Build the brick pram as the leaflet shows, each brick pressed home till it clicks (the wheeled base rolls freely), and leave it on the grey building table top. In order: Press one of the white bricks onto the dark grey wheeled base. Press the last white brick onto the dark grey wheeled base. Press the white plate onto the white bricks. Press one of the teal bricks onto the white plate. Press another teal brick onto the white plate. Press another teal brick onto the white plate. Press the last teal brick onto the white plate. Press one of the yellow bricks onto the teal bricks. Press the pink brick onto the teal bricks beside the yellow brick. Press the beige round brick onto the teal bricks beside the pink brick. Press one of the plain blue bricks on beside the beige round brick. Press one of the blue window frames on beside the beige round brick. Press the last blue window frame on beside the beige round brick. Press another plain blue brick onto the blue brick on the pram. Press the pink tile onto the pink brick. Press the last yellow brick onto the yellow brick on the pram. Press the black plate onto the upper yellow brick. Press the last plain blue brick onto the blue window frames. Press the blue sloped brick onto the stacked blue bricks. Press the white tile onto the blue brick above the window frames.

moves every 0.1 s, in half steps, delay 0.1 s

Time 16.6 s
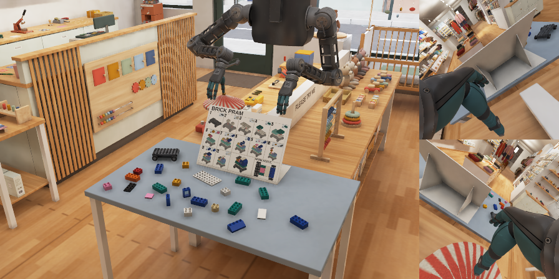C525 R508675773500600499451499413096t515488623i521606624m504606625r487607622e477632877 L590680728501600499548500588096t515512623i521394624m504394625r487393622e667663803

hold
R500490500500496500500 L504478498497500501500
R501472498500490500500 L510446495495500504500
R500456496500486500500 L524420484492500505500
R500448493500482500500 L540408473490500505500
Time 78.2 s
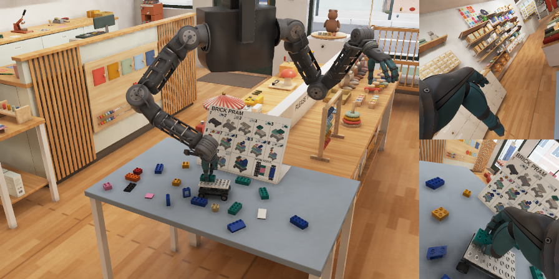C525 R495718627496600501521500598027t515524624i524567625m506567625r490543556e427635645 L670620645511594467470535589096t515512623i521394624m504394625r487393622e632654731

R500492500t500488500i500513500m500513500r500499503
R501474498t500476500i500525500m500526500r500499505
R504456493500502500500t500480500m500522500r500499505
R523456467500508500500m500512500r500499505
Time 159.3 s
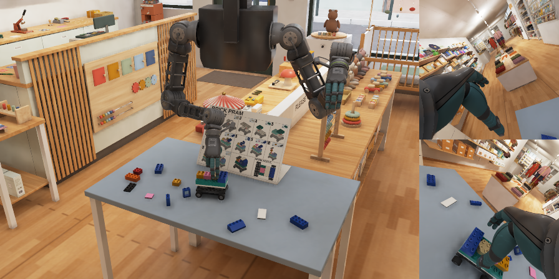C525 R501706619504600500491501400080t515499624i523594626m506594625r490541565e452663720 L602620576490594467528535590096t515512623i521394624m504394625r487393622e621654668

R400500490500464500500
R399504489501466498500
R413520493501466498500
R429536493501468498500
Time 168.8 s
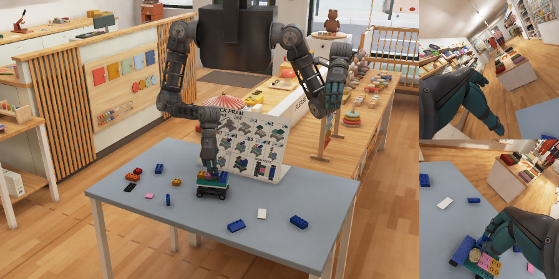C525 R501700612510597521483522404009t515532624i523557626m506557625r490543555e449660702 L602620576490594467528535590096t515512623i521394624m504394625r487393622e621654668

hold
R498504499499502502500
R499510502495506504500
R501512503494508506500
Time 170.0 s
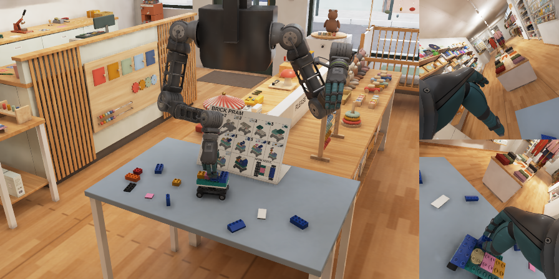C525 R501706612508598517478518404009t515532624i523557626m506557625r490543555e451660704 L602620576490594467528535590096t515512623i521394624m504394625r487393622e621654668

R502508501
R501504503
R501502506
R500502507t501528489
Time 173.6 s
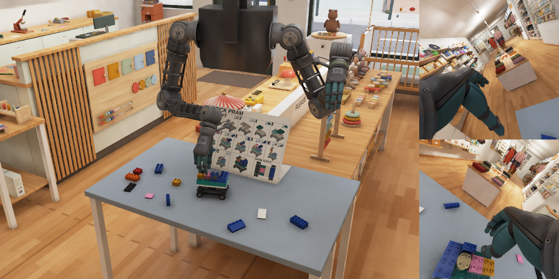C525 R491701613504600496456498410031t515524624i524570626m507570625r490541566e448662713 L602620576490594467528535590096t515512623i521394624m504394625r487393622e621654668

R434504481500538500500
R433506482500540500500
R433508482502540501500e505498484
R436512482502538501500e490492475
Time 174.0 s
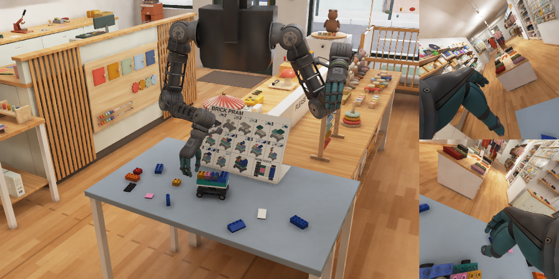C525 R478702609503600496433499426031t515524624i524570626m507570625r490540566e451662712 L602620576490594467528535590096t515512623i521394624m504394625r487393622e621654668

R434514481500538500500e483490471
R433520482500538500500e492492474
R438524485502538501500e497494475
R446532485502538501500e491490469
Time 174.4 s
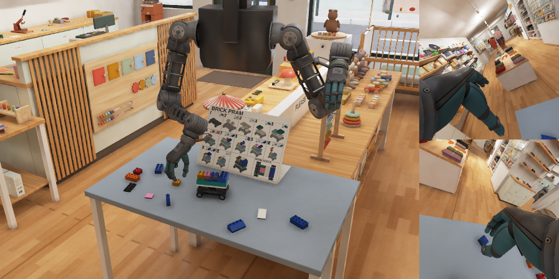C525 R466705606502600496417500444031t515524624i524570626m507570625r490540566e449661706 L602620576490594467528535590096t515512623i521394624m504394625r487393622e621654668

R446540485500540500500e497490467
R454546488500538500500
R468552492500536500500
R480552495500532500500
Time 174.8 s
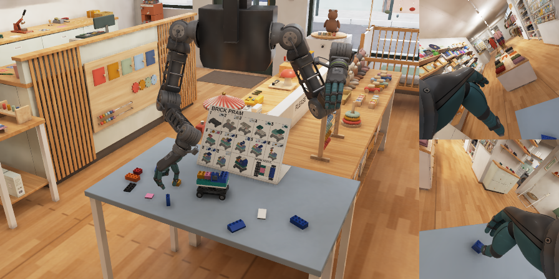C525 R454714603501600496404500472031t515524624i524570626m507570625r490540566e449659700 L602620576490594467528535590096t515512623i521394624m504394625r487393622e621654668

R488544497500526500500
R494526499500516500500
R500512500
hold
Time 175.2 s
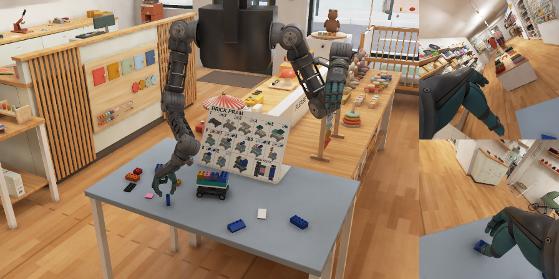C525 R452722602501600496401501488031t515524624i524570626m507570625r490540566e454658696 L602620576490594467528535590096t515512623i521394624m504394625r487393622e621654668

hold
R503510507499500502500
R505520510
R504526509
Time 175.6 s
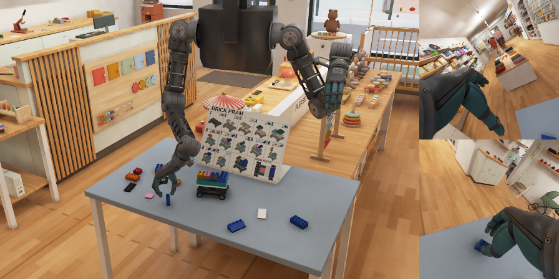C525 R452723603500600496401500488031t515524624i524570626m507570625r490540566e455659696 L602620576490594467528535590096t515512623i521394624m504394625r487393622e621654668

R501524503
R501514498
hold
hold
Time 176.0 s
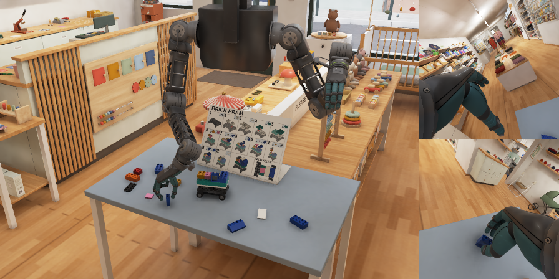C525 R452727603500600496401500488031t515524624i524570626m507570625r490540566e456659696 L602620576490594467528535590096t515512623i521394624m504394625r487393622e621654668

hold
Rt500505500i500493500m500495500
hold
Rt500505500i500493500m500495500
Rt500505500i500493499m500495500
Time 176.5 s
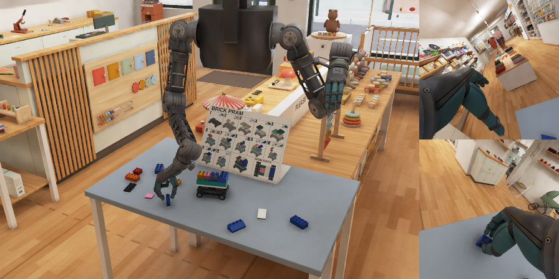C525 R453727603500600496401500488023t515527624i524565626m507566625r490540566e456659696 L602620576490594467528535590096t515512623i521394624m504394625r487393622e621654668

Rt500504500i500493500m500495500
Rt500504500i500494500m500495500
Rt500500499i500499500m500495500
Rm500497500
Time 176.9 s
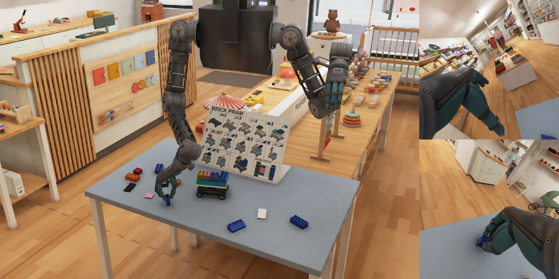C525 R452727603500600496401500488013t515531625i524558626m507560626r490540566e456659696 L602620576490594467528535590096t515512623i521394624m504394625r487393622e621654668

Rt501512497i499493498m499496498r500500499
Rt502524493i498487496m499492496r500500497
R500498500t503531488i497484493m499488493
R502482501500496500500t504529488i496484493r500500497
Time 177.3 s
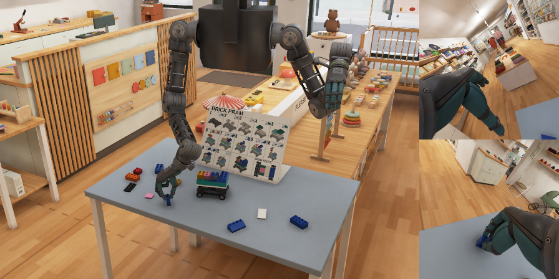C525 R453727603500600496401500488010t514532624i525557626m506559625r490540564e456659696 L602620576490594467528535590096t515512623i521394624m504394625r487393622e621654668

R502462501501488503500m499487493r500500497
R507444504500478504500t505529488
R513434506500470504500r500500497e462502528
R523432512500466504500
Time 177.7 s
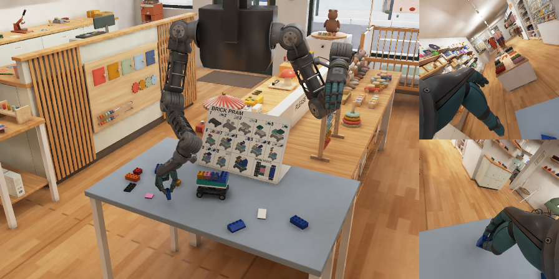C525 R454718604499600495403498477009t514533624i524556626m506559625r490540561e453659699 L602620576490594467528535590096t515512623i521394624m504394625r487393622e621654668

R532434517499464506500i497484494r500501497
R543442522497464505500
R552450525497464505500
R558458529497464505500t505529488r499501498
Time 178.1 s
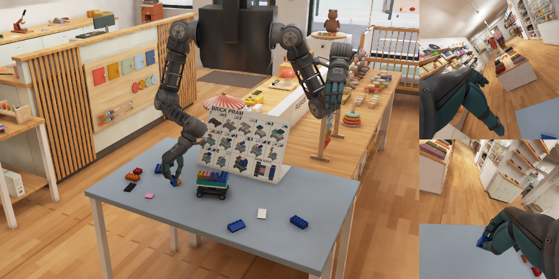C525 R461705607496600493412493453009t514533624i525556626m506559625r490541557e446660706 L602620576490594467528535590096t515512623i521394624m504394625r487393622e621654668

R561464531498464503500
R563472532498464503500
R564478533497464505500e480496521
R568484535495464504500e481496519
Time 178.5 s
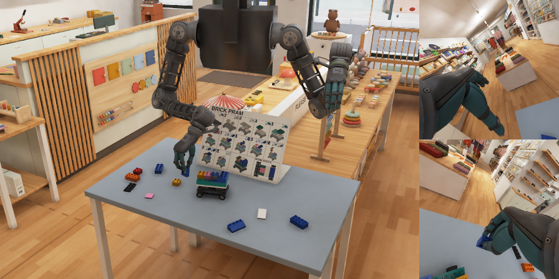C525 R473698614495599490427489432009t514533624i525556626m506559625r489542556e443660711 L602620576490594467528535590096t515512623i521394624m504394625r487393622e621654668

R567488537496464502500
R568492535496464502500t506529488i495483493m499487494r500501500
R568496535496464502500
R569498536494466501500
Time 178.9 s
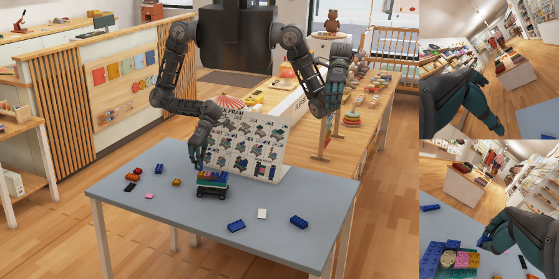C525 R487695621495599485447485416009t514533624i525556626m506559625r489543556e440659715 L602620576490594467528534590096t515512623i521394624m504394625r487393622e621654668

R567500537494466501500
R562506533494466501500
R554512527494468501500e488496504
R536522518496476500500e487494502
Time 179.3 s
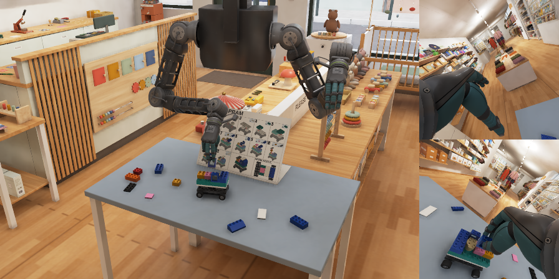C525 R501696627497598480470481407009t515533624i524556626m506558625r489543556e439659719 L602620576490594467528535590096t515512623i521394624m504394625r487393622e621654668

R518526509498484499500
R504520505
hold
R500502500
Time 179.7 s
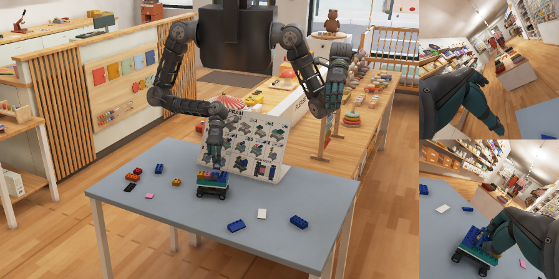C525 R505700629499598479479479404009t515533624i524556626m506558625r489543556e436658719 L602620576490594467528535590096t515512623i521394624m504394625r487393622e621654668

hold
hold
R500504500495504497500
R499508502493508493500
R498512503491512492500
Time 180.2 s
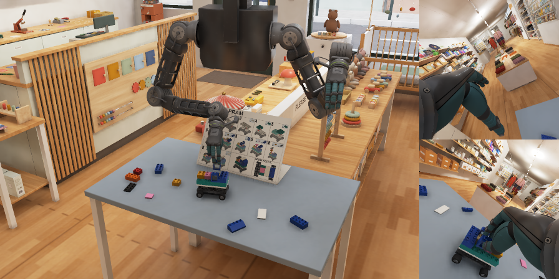C525 R505701629501597477477478405009t515533624i524556626m506558625r489543556e437659720 L602620576490594467528535590096t515512623i521394624m504394625r487393622e621654668

R499512502493512493500
R500512500
R500512500498502499500i496482491m499488494
R500512500
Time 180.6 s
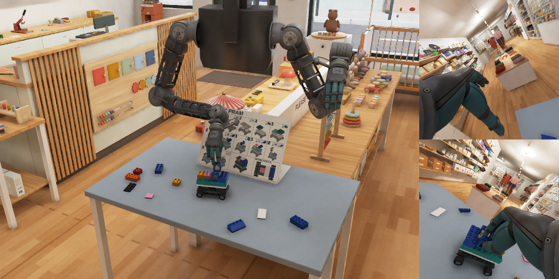C525 R505703629503596473470475408009t515533624i524556626m506558625r489543556e438659722 L602620576490594467528535590096t515512623i521394624m504394625r487393622e621654668

R502512501
R503512499
R503512499
R503510499
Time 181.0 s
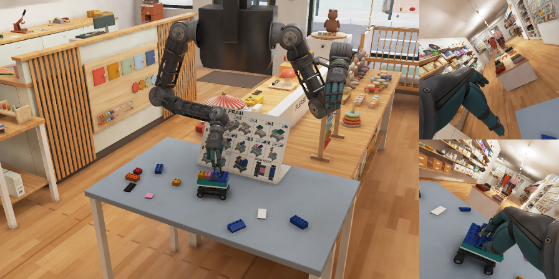C525 R505706629503596473470475408009t514532624i527554625m507559625r489543556e438659723 L602620576490594467528535590096t515512623i521394624m504394625r487393622e621654668

R502508501
R500506500t507530488
R499504497
R499500494
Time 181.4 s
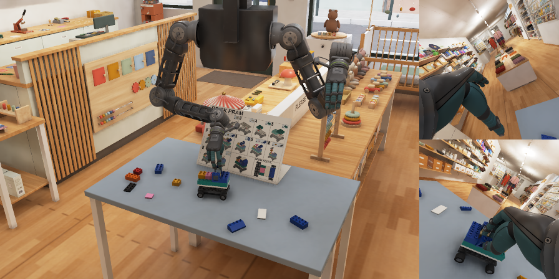C525 R505707629503596473470475408009t514532625i527554625m507558625r489543556e439660723 L602620576490594467528535590096t515512623i521394624m504394625r487393622e621654668

R497500493
R496502491510500499500
R496502488521500497500t508530487i492483492e500500474
R496502483528500494500
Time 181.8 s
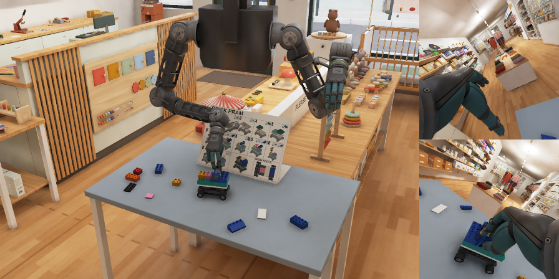C525 R505707628504597477470479407009t514532625i527554625m507558625r489543556e439660722 L602621576490594467528534590096t515512623i521394624m504394625r487393622e621654668

R495502485528500494500
R495506492518500497500 L500500500
R497510498
R496512502
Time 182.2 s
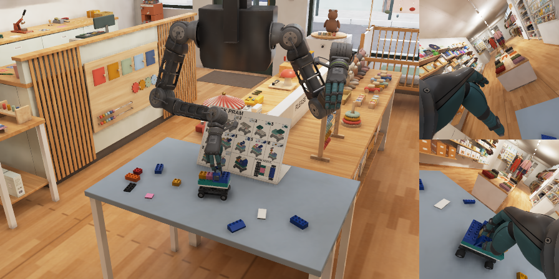C525 R505707627507599492470495405009t515531625i528553625m507558625r489543556e440660716 L602620576490594467528535590096t515512623i521394624m504394625r487393622e621654668

R498514503
R498514503t508531487i491483491m499490495
hold
R499510502
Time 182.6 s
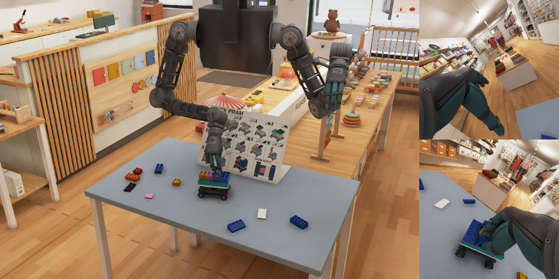C525 R505707627508599492470495405009t515531625i528553624m507557625r489543556e440660717 L602621576490594467528535590096t515512623i521394624m504394625r487393622e621654668

R500506500
R500504500
R498504499
hold
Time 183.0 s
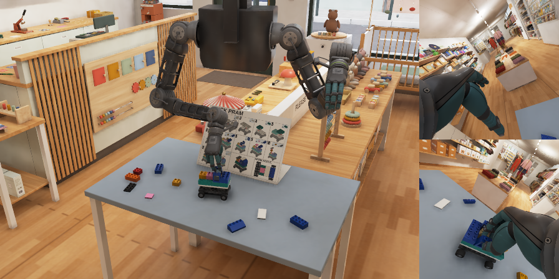C525 R505707627507599492470495405009t515530625i527553624m507557625r489543556e440660716 L602621576490594467528535590096t515512623i521394624m504394625r487393622e621654668

hold
hold
R500502500502510501500
R501500498503518502500t509532487i492482492
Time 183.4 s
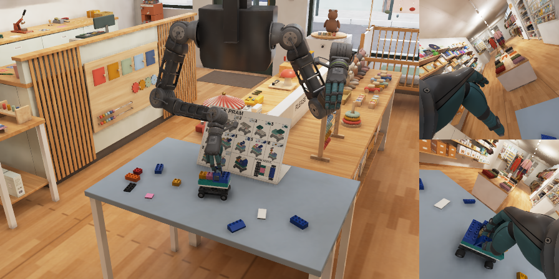C525 R505707627507599492469495405009t515530625i527553624m507557625r489543556e440660716 L602621576490594467528535590096t515512623i521394624m504394625r487393622e621654668

R504500498502518504500
R504500498502514508500
R504502498504508512500i496482492m499490496
R505502496506504513500
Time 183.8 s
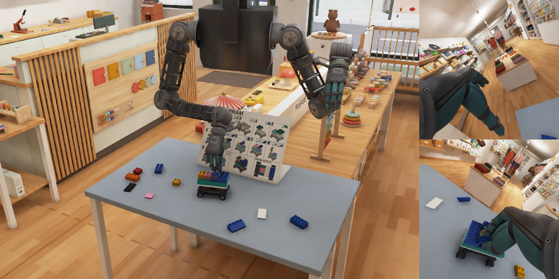C525 R505707626503600494459496409010t515531624i523555626m506558625r489543556e445661715 L602621576490594467528535590096t515512623i521394624m504394625r487393622e621654668

R506502494509500512500i499484493
R505502496509498512500i504487495
R504502498506498509500t505531487i502485494m500492496
Ri498482492
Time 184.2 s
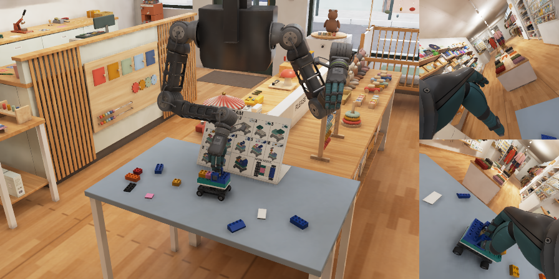C525 R506707626494600500459497409009t519532624i522557626m506557625r489543556e450662711 L602620576490594467528535590096t515512623i521394624m504394625r487393622e621654668

hold
Rt502529488m499490495
hold
hold
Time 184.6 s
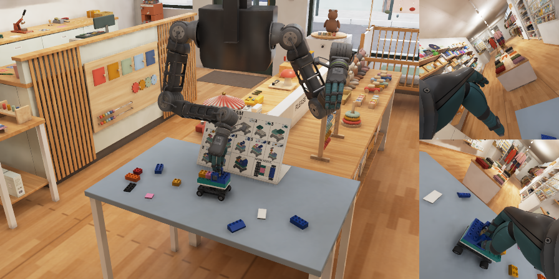C525 R506707626493600500460498409009t518533624i521557626m507557625r489543556e451662711 L602621576490594467528535590096t515512623i521394624m504394625r487393622e621654668

hold
R500502500499500502500
R501504503493496503500t501529488
R502504504489492503500
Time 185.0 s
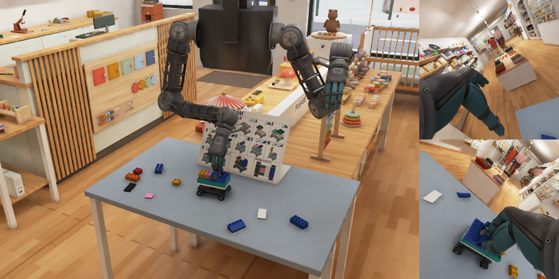C525 R506707626493600500460497408009t518533624i521557626m507558625r489543556e451662711 L602621576490594467528535590096t515512623i521394624m504394625r487393622e621654668

R499508506
R498512503e490496501
R498512503
R498512503
